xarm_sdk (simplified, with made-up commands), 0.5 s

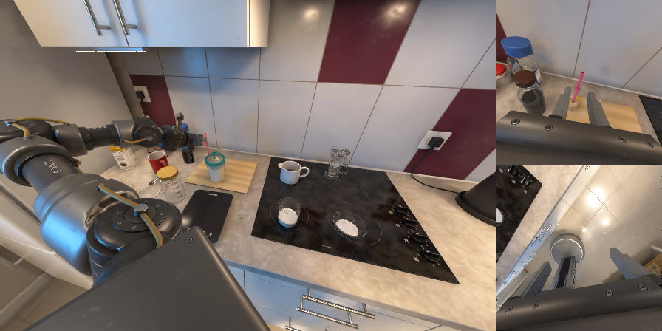R 409 -287 350, 0 0 -100, 0 -100 0, 110. L 384 749 164, 73 52 -45, 58 -81 0, 30. Base. Head 50 36. Camera 106 67 520, 52 62 -59, 77 -64 0
right.set_servo_cartesian([408.8, -287.4, 350.1, 180.0, 0.0, 0.0])
right.set_gripper_position(850)
left.set_servo_cartesian([384.4, 749.4, 163.7, 179.8, -63.2, 35.7])
left.set_gripper_position(234)
base.move(0.0, 0.0, 0.0)
head.move(50.0, 36.0)

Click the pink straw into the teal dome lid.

right.set_servo_cartesian([408.8, -287.4, 350.4, 180.0, 0.0, 0.0])
left.set_servo_cartesian([409.5, 768.1, 147.1, 179.8, -63.2, 35.7])
left.set_gripper_position(188)
head.move(49.9, 36.0)
